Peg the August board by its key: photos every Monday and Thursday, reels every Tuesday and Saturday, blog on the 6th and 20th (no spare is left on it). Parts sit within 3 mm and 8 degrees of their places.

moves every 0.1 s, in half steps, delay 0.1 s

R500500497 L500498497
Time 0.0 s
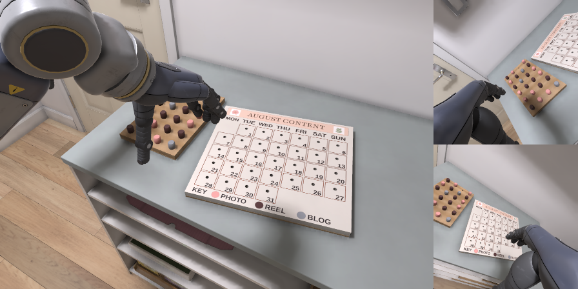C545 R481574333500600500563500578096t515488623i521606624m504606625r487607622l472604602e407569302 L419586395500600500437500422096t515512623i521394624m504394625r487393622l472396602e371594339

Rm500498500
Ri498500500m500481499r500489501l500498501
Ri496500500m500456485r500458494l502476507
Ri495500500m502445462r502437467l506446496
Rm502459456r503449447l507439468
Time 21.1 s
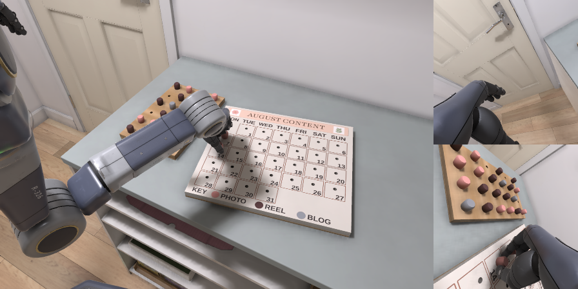C545 R495638390529595506481499598007t515531624i516560625m507545563r490542556l478542551e430601315 L363586433500600500478500402096t515512623i521394624m504394625r487393622l472396602e343594362

R500496497t500498500i499503500
R499482498t500497500i499504500
R496468501500502500500t500493500i500510500m500500502r500499502l500499501
R480462507500504500500i500509500m500501504r500497503l501497503
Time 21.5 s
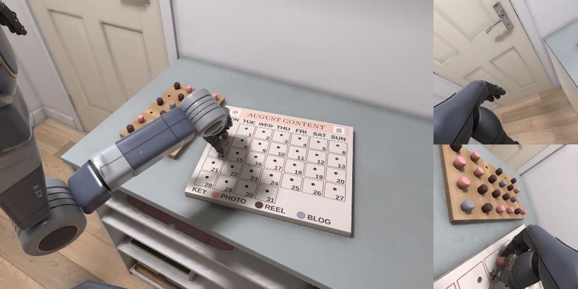C545 R495636390529596506481500598012t515528624i515563625m507545563r490542556l478542551e429601316 L363586433500600500478500402096t515512623i521394624m504394625r487393622l472396602e343594362

R462462517500506500500i500507500m500499505r500499506l500499504
R442470527500508500500m499500506r500499504l500499503e487500488
R427480538500510500500m499500505r500500503l501499505e483500483
R415490543500512500500m500499505r500500502e480498486
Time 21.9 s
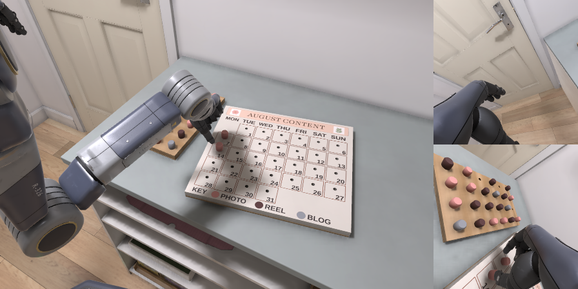C545 R485629395529596504486500599022t515522624i515572625m506545569r490540562l478540555e427601313 L363586433500600500478500402096t515512623i521394624m504394625r487393622l472396602e343594362

R406496548500514500500m500499504r500500502l501500504e470494497
R405502549500514500500m500499503r500500502l500500502e458490507
R406504548500514500500r500500502e451484517
R415506543501512502500r500500502e451482519
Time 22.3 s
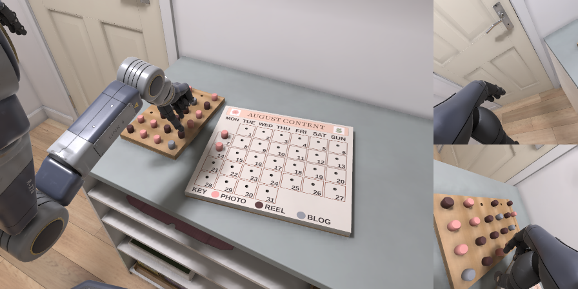C545 R466629405530595501496500600021t515522624i515572625m506544574r490540564l479539559e419599313 L363586433500600500478500402096t515512623i521394624m504394625r487393622l472396602e344594362

R427508538501510502500
R443508529500508500500
R460504522500506500500
R480502510
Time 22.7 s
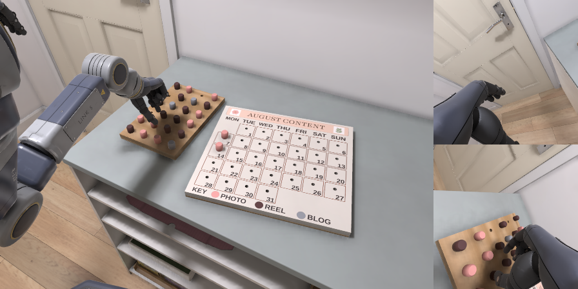C545 R451631413529596499504500600021t515522624i515572625m506543574r490540566l479539559e411595317 L363586433500600500478500402096t515512623i521394624m504394625r487393622l472396602e344594362

hold
R500500497502500499500
hold
hold
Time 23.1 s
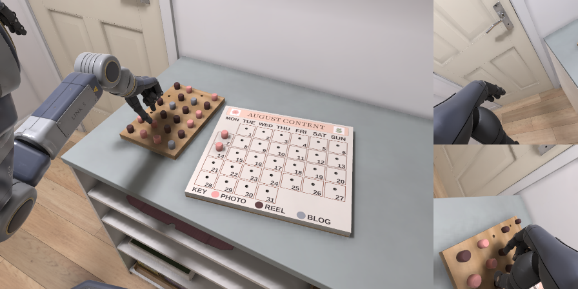C545 R449631414530596499505500600021t515522624i515572625m506543574r490540566l479539559e411595316 L363586433500600500478500402096t515512623i521394624m504394625r487393622l472396602e344594362

hold
hold
R500520497t500504500i500495500
R500538497
R500536497i500495500
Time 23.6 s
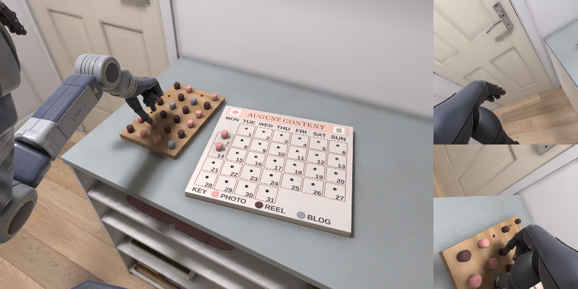C545 R449634414530596499505500600019t515524624i515570625m506543574r490540566l479539559e412596315 L363586433500600500478500402096t515512623i521394624m504394625r487393622l472396602e344594362

R502524496t500503501i500495500
R500512497t500503501i500495500
Rt500504500i500495500
Rt500506500i500495500
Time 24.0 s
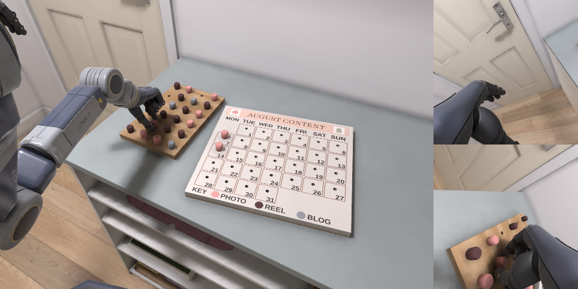C545 R449639414530596499505500600012t515527625i515564626m506544574r490540566l479539559e413597314 L363586433500600500478500402096t515512623i521394624m504394625r487393622l472396602e344594362

Rt500505500i500495500
Rt500505500i500494500
Rt501505498i501493498
Rt501512496i502488495m500500497r500500497l500500498
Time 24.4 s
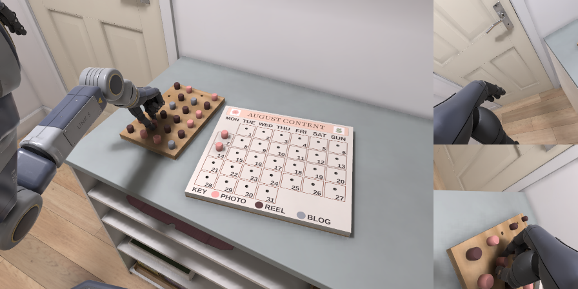C545 R449638414530596499505499600007t515531625i515561626m506544574r490540566l479539559e413597314 L363586433500600500478500402096t515512623i521394624m504394625r487393622l472396602e344594362

Rt502517494i503483493l501500497
R500498497m500500497r500500497
R500490497t502518494m500500497r500500497l501501497
R500480497m500500497r500500497e488492508
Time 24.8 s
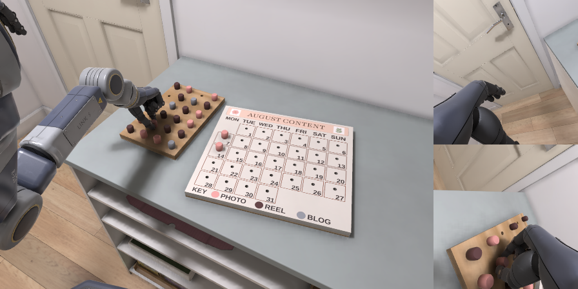C545 R449638414530596499505500600006t515531624i516559625m506544571r490540563l479539557e413597314 L363586433500600500478500402096t515512623i521394624m504394625r487393622l472396602e344594362

R500470497m500500497r500500497l500500498
R500464497m500500497r500500497l500500498
R511464491500498500500
R524464479i503483494m500500497r500501498l500501498
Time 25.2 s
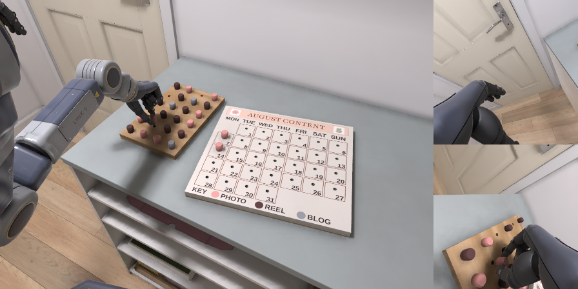C545 R449632414530596499504499600006t515532624i516560625m506544567r490540559l479540554e411596316 L363586433500600500478500402096t515512623i521394624m504394625r487393622l472396602e343594362

R542472463500496500500
R556482451498492501500m500500497r499501499l500501498
R566492442498490501500e553522464
R568496438500492500500m500501498r500501499l500501499e565522453
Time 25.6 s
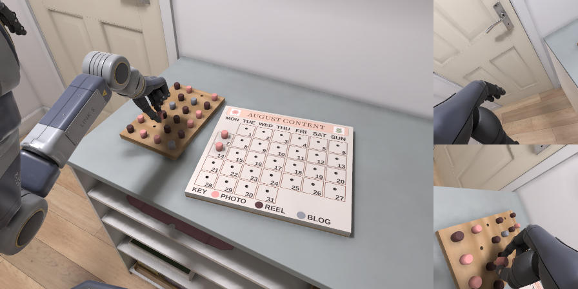C545 R459627406529596500500500600006t515532624i516560625m507544564r490541557l479541552e420599310 L363586433500600500478500402096t515512623i521394624m504394625r487393622l472396602e343594362

R559498446500492500500e574518451
R551500455500494500500e555510462
R547500459500494500500r499501499e502500487
R550502451500492500500
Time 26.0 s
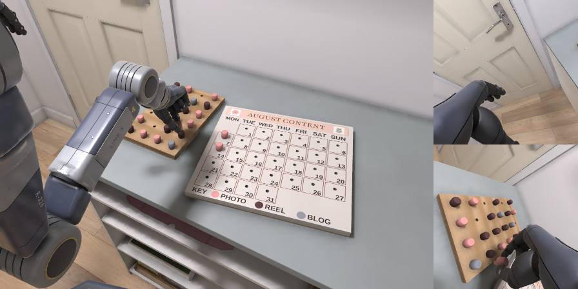C545 R472626395530595502494500600006t515532624i516560625m507545563r490542557l478541551e430602302 L363586433500600500478500402096t515512623i521394624m504394625r487393622l472396602e344594362

R562506440498492501500
R565508440500492500500
R562510446499494498500
R547508456499494498500
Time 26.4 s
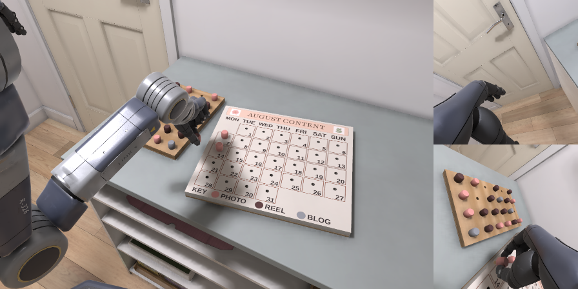C545 R485628384529596504488499599006t515532624i516560625m507545563r489542556l478542551e425601304 L363586433500600500478500402096t515512623i521394624m504394625r487393622l472396602e343594362

R535506467
R518504481500498500500
hold
hold
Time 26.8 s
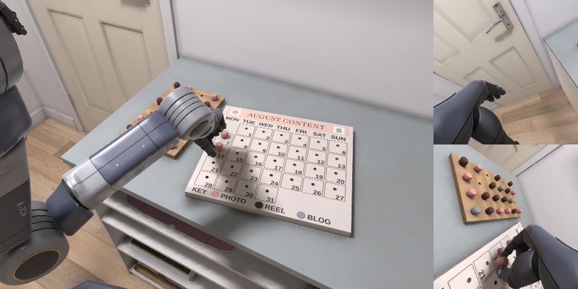C545 R491629378529596505486499599006t515532624i516560625m507545563r489542556l478542551e426601305 L363586433500600500478500402096t515512623i521394624m504394625r487393622l472396602e344594362

R500516500
R500532500
R500530500
R500522500
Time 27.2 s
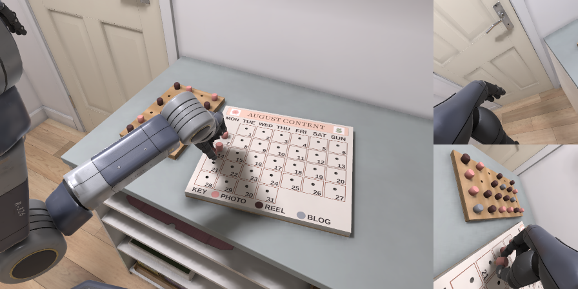C545 R491633378529596505486500599006t515532624i516560625m507545563r489542556l478542551e424601305 L363586433500600500478500402096t515512623i521394624m504394625r487393622l472396602e344594362

R499522498
R500524497
R500516497
R499504498e506502492
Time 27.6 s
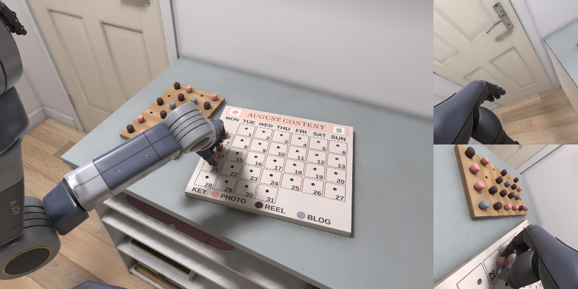C545 R491638378529596505486500599006t515532624i516560625m507545563r489542556l478542551e422600306 L363586433500600500478500402096t515512623i521394624m504394625r487393622l472396602e344594362

Re509502492
hold
Rt501513496i502487495
Rt500504499i500496499
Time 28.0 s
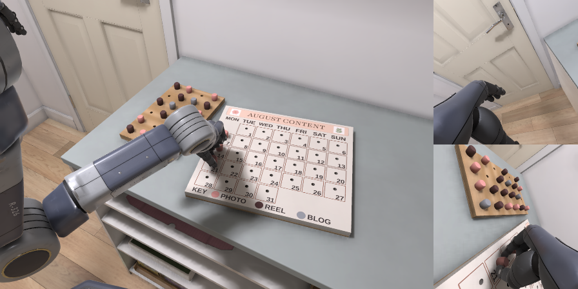C545 R491638378529596505486499599006t515532624i516560625m507545563r489542556l478542551e423600305 L363586433500600500478500402096t515512623i521394624m504394625r487393622l472396602e344594362

R499500498t500499500i500501500
R500498497t500498500i500502500
R500494497t500497500i500503500
R499480498t501496500i500504500
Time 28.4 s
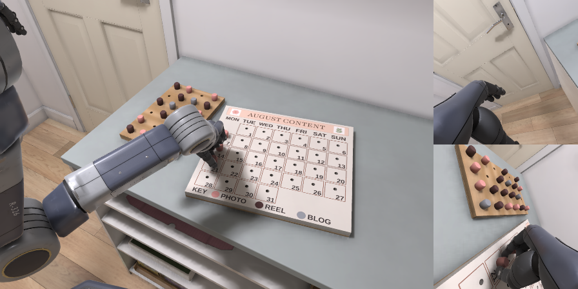C545 R491638378529596505486500599010t515529624i516562625m507545563r489542556l478542551e423601305 L363586433500600500478500402096t515512623i521394624m504394625r487393622l472396602e344594362

R496466501t500491500i499510500m500498503r500500503l500500503
R481462509500502500500t500494500m500499503r500499504l500499503
R461464519500504500500m500499509r500500505l501498506
R437472531500506500500t500499500i500502500m500499507r500500504l500499503
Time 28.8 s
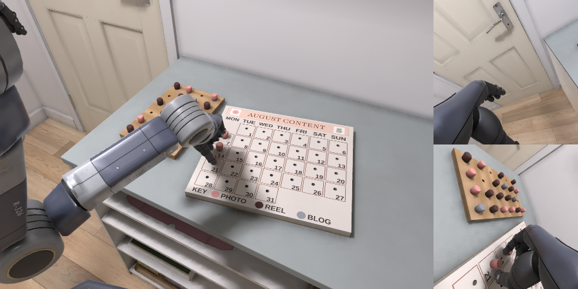C545 R488632380529596504487500599021t515522624i515571625m507544566r490542559l478541554e423600305 L363585433500600500478500402096t515512623i521394624m504394625r487393622l472396602e344594362

R421482540500508500500m500500506r500500504l500500503e459488502
R411490547500510500500r500500502l500500502e452484500
R405496549500512500500m500500502r500500502
R403502550500512500500m500500502
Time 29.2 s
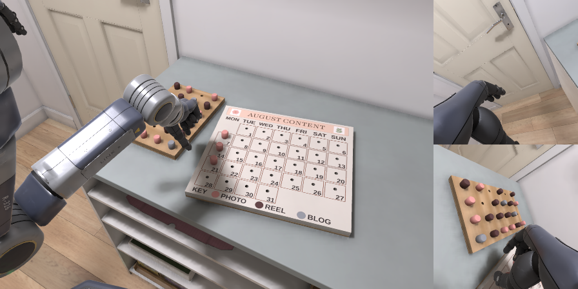C545 R471628389529596502493500600022t515521624i515572626m507543573r490542564l478540558e411597306 L363586433500600500478500402096t515512623i521394624m504394625r487393622l472396602e343594362

R405504549500510500500l501500501
R414506544500510500500r500499501
R425508539500508500500
R441508530502506499500l500499501
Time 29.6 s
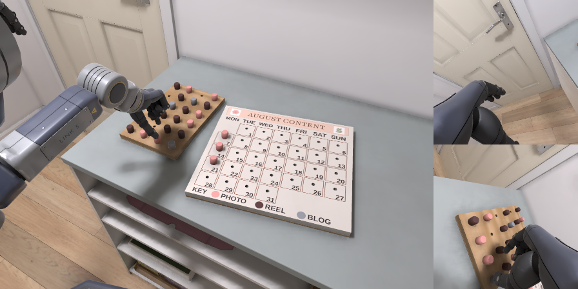C545 R451629400529596499501500600022t515521624i515572626m507543574r490541565l479540559e399590309 L363586433500600500478500402096t515512623i521394624m504394625r487393622l472396602e344594362

R459506520502504499500r500499501
R477502510
hold
Rl501500500
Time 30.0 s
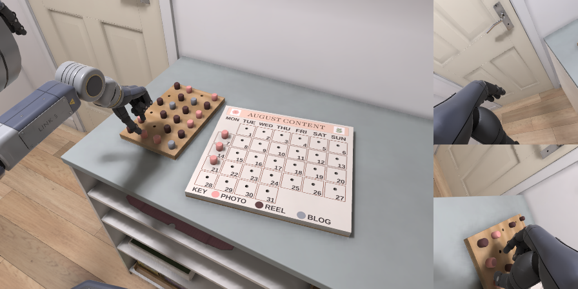C545 R443630404530595499504500600022t515521624i515572626m507543574r490540566l478539560e396587309 L363586433500600500478500402096t515512623i521394624m504394625r487393622l472396602e343594362

hold
hold
hold
R503500497
hold
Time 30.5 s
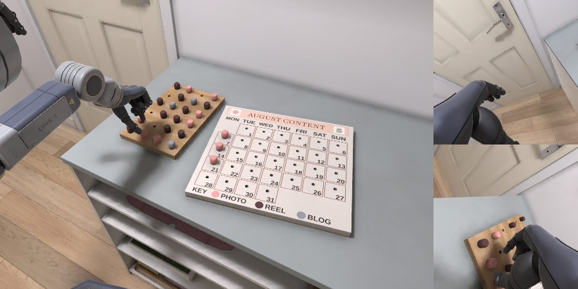C545 R444630404530595499504500600022t515521624i515572626m507543574r490540566l479539560e396588309 L363586433500600500478500402096t515512623i521394624m504394625r487393622l472396602e343594362

hold
hold
R500522497t500505500i500494500
R499542496
R500538497t500505500i500494500
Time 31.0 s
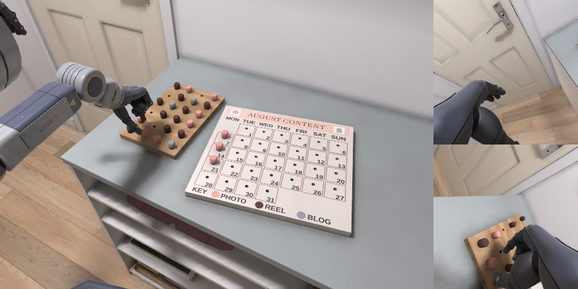C545 R444634404530595499504500600018t515524624i515570626m507543574r490540566l479539560e397589308 L363586433500600500478500402096t515512623i521394624m504394625r487393622l472396602e344594362

R500524497t500504500i500494500
R500512497t500504500i500494500
Rt500504500i501494500
Rt500504500i501494500
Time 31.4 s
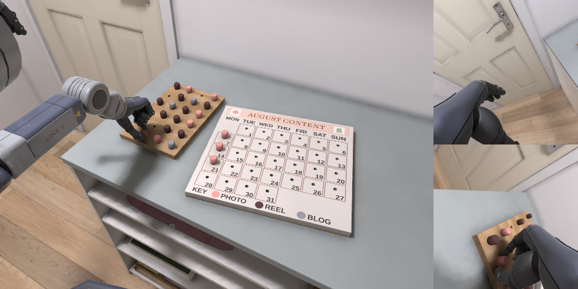C545 R444639404530595499504500600009t515529624i515562626m507543574r490540566l479539560e398589308 L363586433500600500478500402096t515512623i521394624m504394625r487393622l472396602e344594362

Rt500504500i500497500
Rt500503499i500494498m500500499
Rt501510497i502488496m500500497r500501498l500501498
Rt501516494i503483493r500500497l501500497
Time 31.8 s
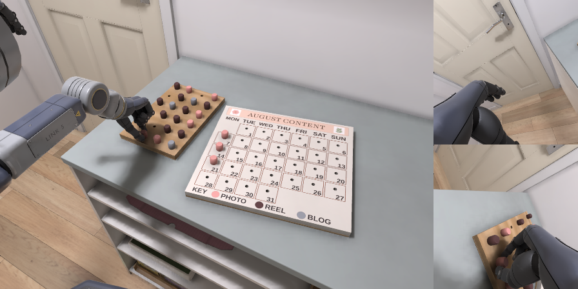C545 R444638404530595499504500600007t515530625i515560626m507543574r490540566l479539560e398589308 L363586433500600500478500402096t515512623i521394624m504394625r487393622l472396602e344594362

Rt502517494i503483493m500500497l501500497
Rt502517494i503482493m500500497r500500497l501500497
R500490497t502517495m500500497r500500497
R500480497m500500497l500500498
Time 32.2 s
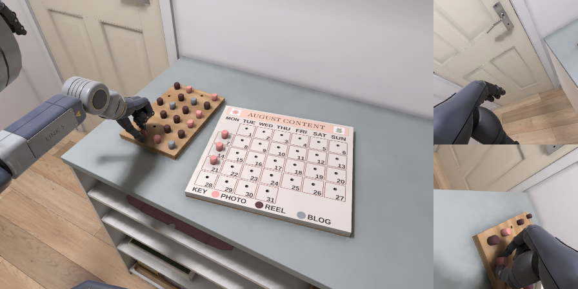C545 R444638404530595499504500600005t515531624i516559625m507544570r490540562l479539556e398589308 L363586433500600500478500402096t515512623i521394624m504394625r487393622l472396602e344594362

R500470497m500500497r500500497l500500498
R503466497
R512462489m500500497r500501497l500501498
R524464479500498500500
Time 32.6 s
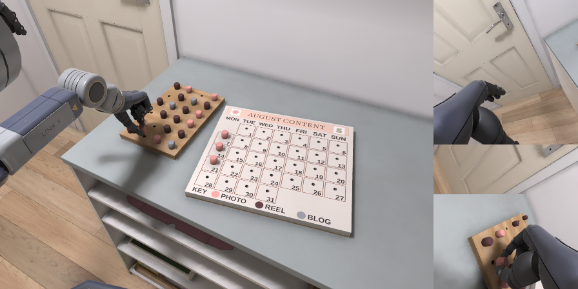C545 R444632403530595499504500600006t515531624i516559625m507544567r490540559l479539554e397588308 L363586433500600500478500402096t515512623i521394624m504394625r487393622l472396602e343594362

R542474463498496501500m500500497r500501498l500501498e518512490
R559482449498492501500e528520481
R569490439501490502500e524516482
R574496435500490500500m500501499r500501499l500501499e503502500
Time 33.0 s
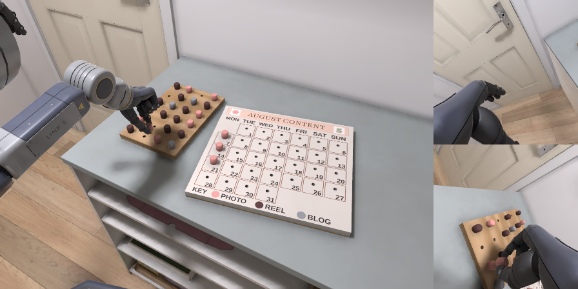C545 R454627395529596500499500600006t515531624i516559625m507544564r490541557l478541552e402592305 L363586433500600500478500402096t515512623i521394624m504394625r487393622l472396602e343594362

R575498434500492500500e489494521
R575500434500492500500e492494536
R575504434500490500500r499502499e511504533
R574506435500490500500e536518517
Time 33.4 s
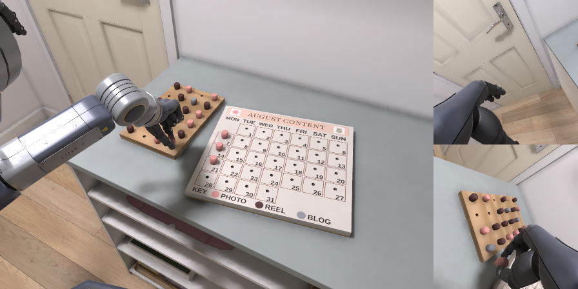C545 R470627381529596502493500600006t515531624i516559625m507545563r490542556l478542551e401591310 L363586433500600500478500402096t515512623i521394624m504394625r487393622l472396602e344594362

R569508442499492498500e543524510
R560510447499492498500e537518518
R544510459500494500500e532514515
R532506469500496500500e528512505
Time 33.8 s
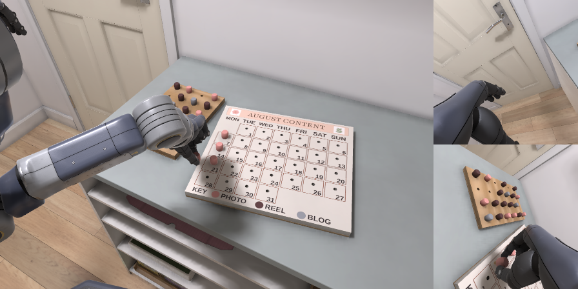C545 R485629369529596504486500599006t515531624i516559625m507545563r489543556l478542551e409595313 L363586433500600500478500402096t515512623i521394624m504394625r487393622l472396602e344594362

R518502484
hold
hold
hold
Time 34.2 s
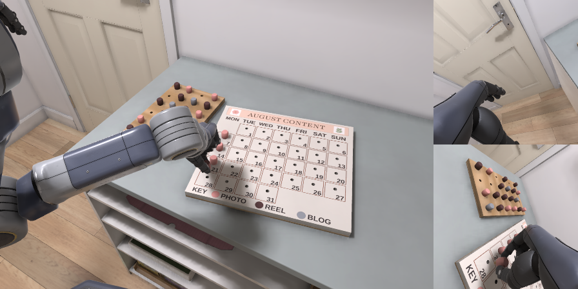C545 R488629366529596504485500599006t515531624i516559625m507545563r489543556l478542551e411596313 L363586433500600500478500402096t515512623i521394624m504394625r487393622l472396602e344594362

hold
hold
R497498500
hold
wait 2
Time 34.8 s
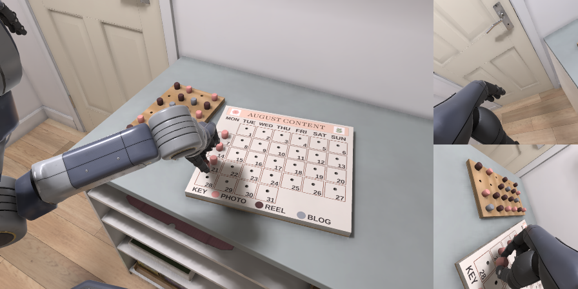C545 R487629367529596504485500599006t515531624i516559625m507545563r489543556l478542551e411596313 L363586433500600500478500402096t515512623i521394624m504394625r487393622l472396602e344594362

R500516500
R500532500
R499532498
R499522498
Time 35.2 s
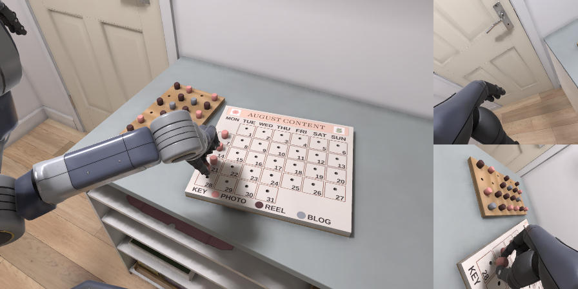C545 R487634367529596504485500599006t515531624i516559625m507545563r489543556l478542551e409595314 L363586433500600500478500402096t515512623i521394624m504394625r487393622l472396602e344594362

R500522497
R500524497
R500516500
hold
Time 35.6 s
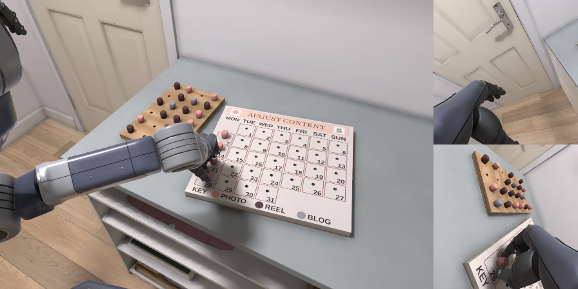C545 R487638367529596505485500599006t515531624i516559625m507545563r489543556l478542551e409595314 L363586433500600500478500402096t515512623i521394624m504394625r487393622l472396602e344594362

hold
hold
hold
hold
